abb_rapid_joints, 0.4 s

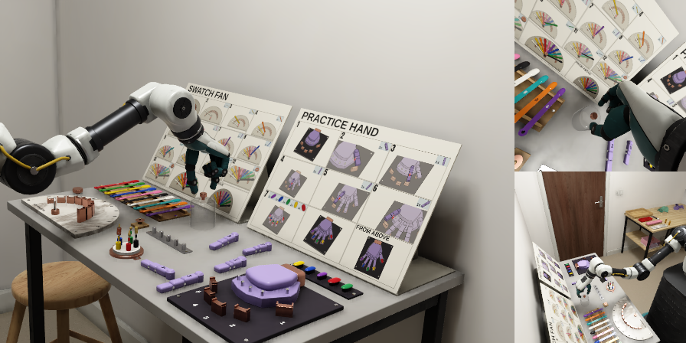R joints 45 6 76 8 -80 -5, 654 -266 94, 0 0 -100, 100 7 0, 24, tips 15 20 124, 15 74 125, 6 44 74, -9 40 66, -21 39 59. Torso joints 320. Base. Camera -200 -1371 509, 65 71 -26, 75 -66 5
MoveAbsJ [44.6,5.7,75.5,8.2,-80.0,-4.9], vmax, fine, tool0;
g_MoveTo 23.7;
Set_thumb [15.0,19.8,124.0];
Set_index [15.2,73.6,125.4];
Set_middle [6.5,43.6,74.2];
Set_ring [-9.5,40.0,65.9];
Set_little [-21.1,38.8,59.2];
Set_torso [320.3];
Set_base [0.0,0.0,0.0];

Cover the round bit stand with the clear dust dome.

MoveAbsJ [44.3,5.9,75.7,8.4,-79.9,-5.0], vmax, fine, tool0;
g_MoveTo 20.6;
Set_thumb [15.0,25.4,124.0];
Set_index [15.1,67.5,125.4];
Set_middle [6.5,43.6,73.9];
Set_little [-20.9,38.8,59.2];
